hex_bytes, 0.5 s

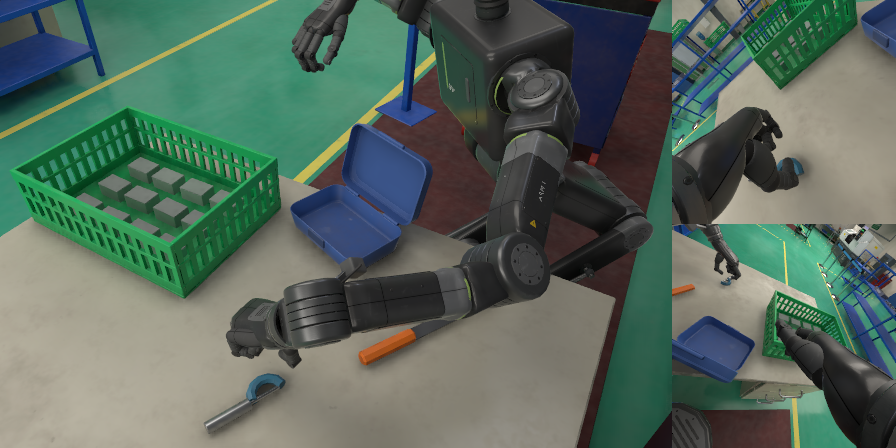R -8 461 999, 7 99 -11, -78 -1 -63, 0, tips 65 95 80, 23 80 105, 4 85 111, -14 78 106, -32 69 91. L -99 667 481, -1 100 6, 80 5 -59, 20, tips 17 -22 107, 17 -72 108, 6 -43 74, -10 -40 66, -21 -39 60. Camera 727, 0 66 76, 100 0 0

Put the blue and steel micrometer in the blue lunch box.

7FC801800800800800FFF80080080080080080080080080080080080080080080051584F82B6CF5B5A37C82800800800800800800800800800800800800800800800
